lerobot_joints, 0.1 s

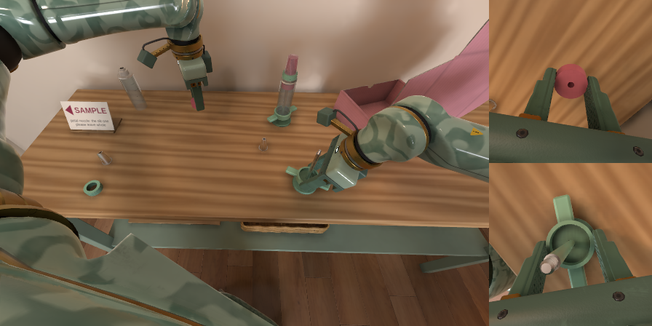R joints 98 24 -96 105 -111 70 -29, 467 22 39, 0 42 -91, 100 0 0, 49. L joints 110 64 -95 103 128 -111 35, 504 350 102, 0 1 -100, 65 76 1, 32. Torso joints 232. Base. Head 29 54. Camera 177 35 436, 51 28 -81, 48 -88 0
{"right_j1.pos": 98.3, "right_j2.pos": 24.1, "right_j3.pos": -96.0, "right_j4.pos": 104.8, "right_j5.pos": -110.9, "right_j6.pos": 69.6, "right_j7.pos": -29.0, "right_grip.pos": 44, "left_j1.pos": 109.8, "left_j2.pos": 63.6, "left_j3.pos": -95.4, "left_j4.pos": 103.3, "left_j5.pos": 128.5, "left_j6.pos": -110.5, "left_j7.pos": 34.8, "left_grip.pos": 29, "t1.pos": 232.2, "forward.pos": 0.0, "left.pos": 0.0, "turn_left.pos": 0.0, "pan.pos": 28.6, "tilt.pos": 54.3}

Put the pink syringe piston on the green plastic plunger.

{"right_j1.pos": 98.3, "right_j2.pos": 24.2, "right_j3.pos": -96.0, "right_j4.pos": 104.9, "right_j5.pos": -111.0, "right_j6.pos": 69.5, "right_j7.pos": -29.0, "right_grip.pos": 56, "left_j1.pos": 109.9, "left_j2.pos": 63.6, "left_j3.pos": -95.4, "left_j4.pos": 103.3, "left_j5.pos": 128.5, "left_j6.pos": -110.5, "left_j7.pos": 34.8, "left_grip.pos": 20, "t1.pos": 232.1, "forward.pos": 0.0, "left.pos": 0.0, "turn_left.pos": 0.0, "pan.pos": 28.5, "tilt.pos": 54.3}
